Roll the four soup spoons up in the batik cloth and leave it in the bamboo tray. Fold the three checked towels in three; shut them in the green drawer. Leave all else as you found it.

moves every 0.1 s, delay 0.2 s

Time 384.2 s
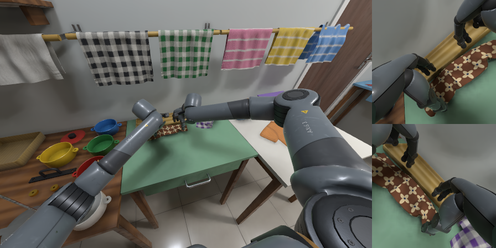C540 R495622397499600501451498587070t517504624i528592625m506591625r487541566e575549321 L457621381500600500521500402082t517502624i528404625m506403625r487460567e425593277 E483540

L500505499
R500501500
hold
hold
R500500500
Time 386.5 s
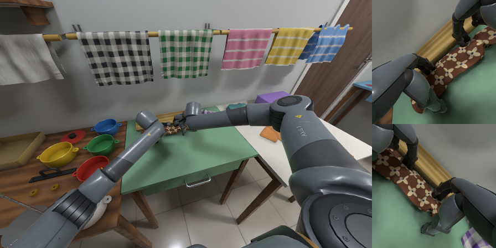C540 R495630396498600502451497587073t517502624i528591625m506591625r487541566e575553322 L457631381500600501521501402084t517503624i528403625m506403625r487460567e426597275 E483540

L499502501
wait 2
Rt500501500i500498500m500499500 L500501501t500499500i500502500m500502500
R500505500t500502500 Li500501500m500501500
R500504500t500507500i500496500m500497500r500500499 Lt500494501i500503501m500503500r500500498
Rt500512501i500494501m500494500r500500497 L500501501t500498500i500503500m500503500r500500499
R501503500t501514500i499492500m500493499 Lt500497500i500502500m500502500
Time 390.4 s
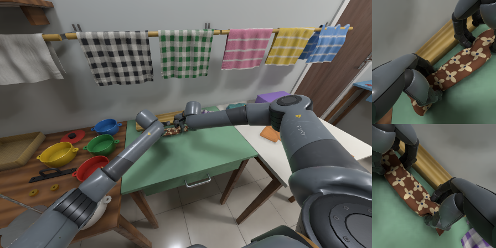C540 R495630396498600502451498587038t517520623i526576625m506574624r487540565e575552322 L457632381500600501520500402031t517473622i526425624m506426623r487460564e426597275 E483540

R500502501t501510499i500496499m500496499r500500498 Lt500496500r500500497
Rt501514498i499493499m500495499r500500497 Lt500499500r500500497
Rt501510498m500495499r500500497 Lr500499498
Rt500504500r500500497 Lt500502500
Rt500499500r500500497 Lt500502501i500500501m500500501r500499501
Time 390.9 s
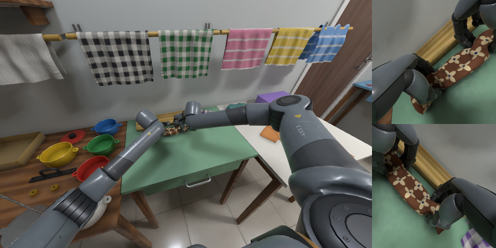C540 R494630396498600502451498587028t517528623i526573624m506571624r487540564e575552322 L457632382500600501520500402024t517470622i526429624m506430623r487460559e426597276 E483540

Rt499497501r500500497 Lt500502501r500500502
Rm500500501r500501498 Lt500502501r500500503
Rt500497501r500501500 L499502500i500501500m500501500r500501503
Ri500499500r500500501 Lr500501503
Rt500499500i500498500r500500502 Lt500499500r500501503
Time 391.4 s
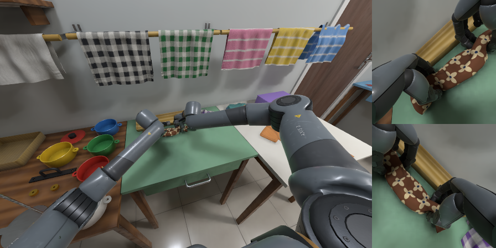C540 R495630396498600502451498587023t517529623i526570624m506568624r487541560e575552322 L457631382500600501520501402027t517473623i526429625m506430624r487459560e426597276 E483540

Rt500503499i500497500m500498499 Lt500495499i500503500m500503500r500500501
R500501500t500504499r500501500 Lt501492498i500504499m500504499r500499498
Rt500507499i500495500m500496499r500500498 Lt501488497i499506499m500506499r500500497
R499502500t501509498i499494499m500496499r500500497 Lt501489497i500506498m500506498r500500497
Ri499493499m500496499r500501497 Li500505499r500500497
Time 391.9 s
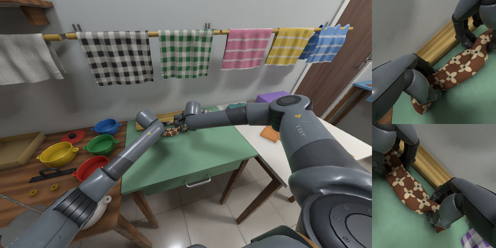C540 R494630396498600502451498587021t517530622i526570624m506567624r487541562e575552322 L457631382500600501520501402023t517471623i525431625m506432624r487459563e426597276 E483540

R499501500t500506498m500496499 Lm500504499
R499501500t500504499i500495499r500501498 Lr500499498
R498501499 Lt501495499i500502500m500504500r500499498
Rt500503500i500496499m500498500 Li500502500m500504499
Lr500499499
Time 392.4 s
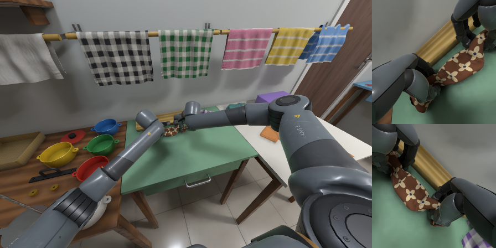C540 R494630396499600502451498587006t518539620i525563624m506561622r486543558e574553322 L457632381500600500520500402011t517463621i525437623m506435623r487459558e426597276 E483540

Rt500504500m500497500 Li500503500m500505499
Rt501504499i500496500 L500502500t500494499
Rt501505498m500497499 Li500503499
Ri500495499m500496499 Lt501493498i500504499m500506498
Rt500506498 Lt501495498i500503499m500505498
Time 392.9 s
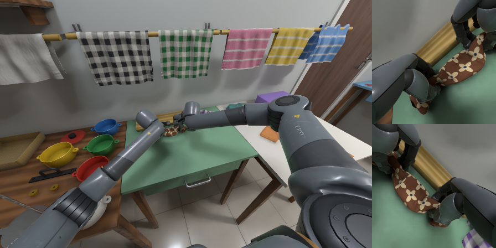C540 R494630396499600502451498587004t518540621i525562624m506560623r486543557e574553322 L457631382500600500520500402010t517463622i525438624m506436624r486457557e426597276 E483540

Lt500499500i500501500m500503499r500500501
Ri500495499 Lr500501502
Lr500501503
Lt501496499
R500502500 Lt501495499i500502500m500504499
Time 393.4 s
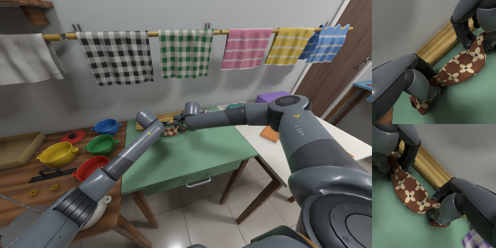C540 R494630396499600502451498587003t517540621i525560624m506559623r486543557e574553322 L457631382500600500520500402012t517465622i525438624m506436624r487458558e426597276 E483540

Rt501507498m500496499 Lt501494498i500502499
L500501500t501493498i500503499m500505499r500500499
L500500500t501492498i500503499m500506498r500499498
R500501500i500495499 L500498500t501491497i500504499
L500496500t501491497m500506498r500499498
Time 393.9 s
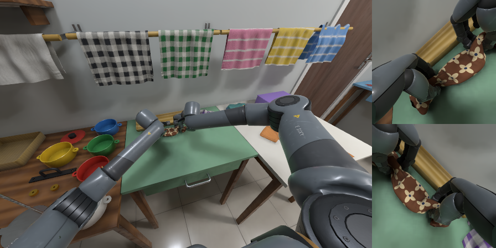C540 R493630396499600502451498587003t517539622i525560624m506558624r486543557e574553322 L457631381500600500520500402011t517464622i525438624m506436624r487458559e426597276 E483540

R501500500t501508498 L500495500
Ri500495498m500496498 L500494500t501492498
L501493500m500503499
R500500500i500494498m500495498 L501492500i500504499
R500499500 L501493500
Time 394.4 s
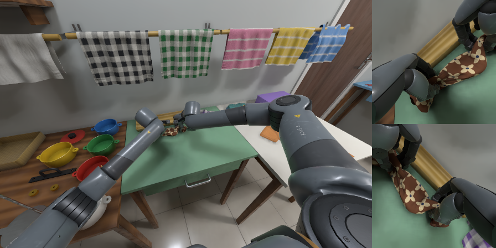C540 R494630396499600501451498587003t517540622i525560624m506558624r486543557e574552322 L457629381500600500521500402004t517460621i525439624m506441623r486457557e426596276 E483540

L500494500t500497499m500501500
R500499500 L500495500t500499500i500502500
Rt501509497 L500496500t500503501i500501500m500499501r500502504
R500499500 L500497500t500507502i500499501m500497502r500502507
Lt499508501r500500507
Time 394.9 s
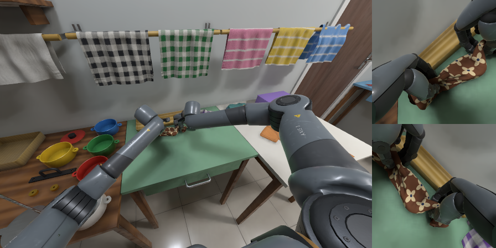C540 R494629396499600501451498587003t517539622i525560624m506558624r486543557e574552322 L457626381500600500521500402003t517460622i525439624m506442623r486457557e426595276 E483540

Lt499506501r500500506
Lt500503501m500499500r500501504
Lr500501502
Lt500499500
hold
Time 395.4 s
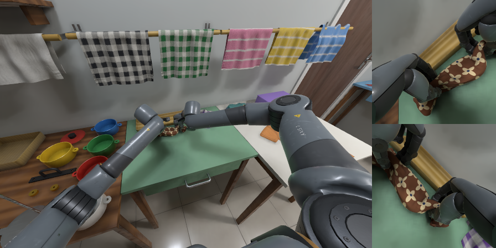C540 R494629396499600501451498587003t517539622i525560624m506558624r486543557e574552322 L457626381500600500521500402014t517469624i525438625m506439625r487460567e426595276 E483540

hold
hold
hold
L500499499
hold
hold
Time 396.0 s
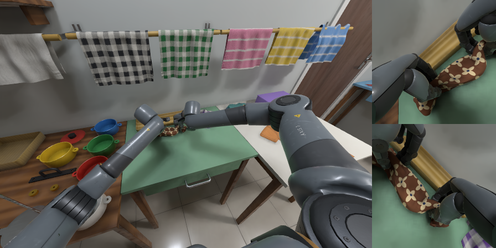C540 R494629396499600501451498587003t517539622i525560624m506558624r486543557e574552322 L457626381500600500521500402013t517468624i525438625m506438625r487460567e426595276 E483540

hold
hold
L500500500t500501500
L500501500t500502500i500498500m500498500
Lt500508500i501492500m500492500
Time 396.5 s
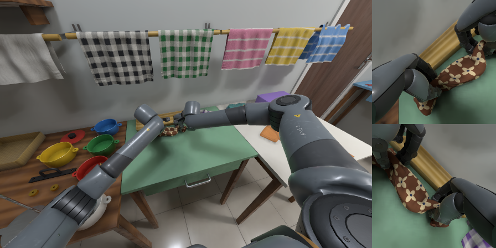C540 R494629396499600501451498587003t517539622i525560624m506558624r486543557e574552322 L457626381500600500521500402013t517468624i525438625m506438625r487460567e426595276 E483540

L500502499t500512500i501487500m500487500
Lt500511500i501488500m500488500
Lt500507500m500493500
hold
hold
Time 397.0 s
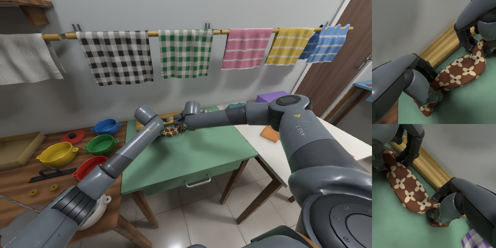C540 R494629396499600501451498587003t517539622i525560624m506558624r486543557e574552322 L457626381500600500521500402036t517479624i526426625m506426625r487460567e426596276 E483540

L500501500
L500503500
L500505500
L500506500
L500507500
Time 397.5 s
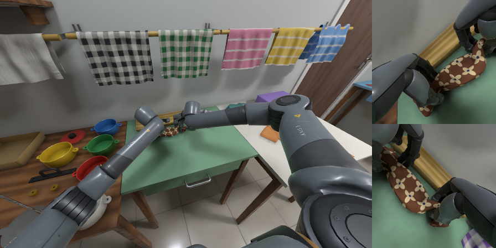C540 R494629396499600501451498587003t517539622i525560624m506558624r486543557e574552322 L457627381500600500521500402042t516482624i526424625m506424625r487460567e426596276 E483540

L500507499
L500506499
L500506500
L500505500
L500503500
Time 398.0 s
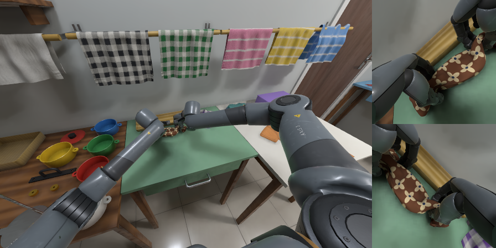C540 R494629396499600501451498587003t517539622i525560624m506558624r486543557e574552322 L457631381500600500521500402042t516482624i526424625m506424625r487460567e426597275 E483540

hold
hold
Lt500497500i500501500m500501500
Lt501492499i500504499m500503499r500500499
Lt500497500i500503500m500502500r500501500
Lt500496499m500502500r500500499
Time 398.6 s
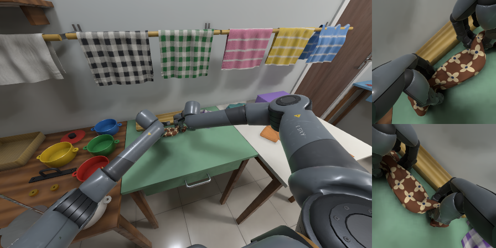C540 R494629396499600501451498587003t517539622i525560624m506558624r486543557e574552322 L457632381500600501521501402041t517482624i526424625m506424624r487460567e426597275 E483540

L500502500t501491498i500505499m500504499r500500498
Lt501483496i499509498m500508498r500500497
Lt501483496i499509498m500508498r500500497
Lt501488497i499507499m500507499r500500497
Lt501492498i500506499m500506499r500500497
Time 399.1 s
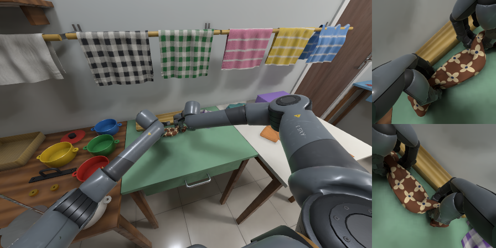C540 R494629396499600501451498587003t517539622i525560624m506558624r486543557e574552322 L457632381500600501521501402022t518469622i526431624m506430623r487460565e426597275 E483540

L500502499t501492498r500500497
Li500506499m500507498r500500497
L499502500t501491497r500499497
Lm500507498
Lt501490497i500506499m500508498r500499498
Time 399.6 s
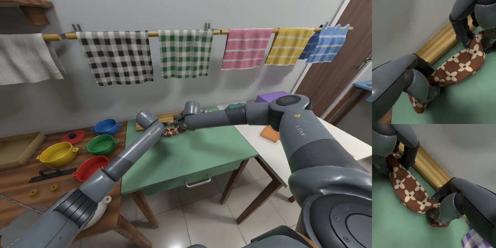C540 R494629396499600502451498587003t517539622i525560624m506558624r486543557e574552322 L457632381500600501520501402012t517463621i525436623m506434623r487460560e426597275 E483540

Lr500499499
Lt501489497i499506499r500499499
Lt502488496i499507498r500499499
Lt501490497i500506498m500507498
Lt501495499i500503499m500505499r500500501
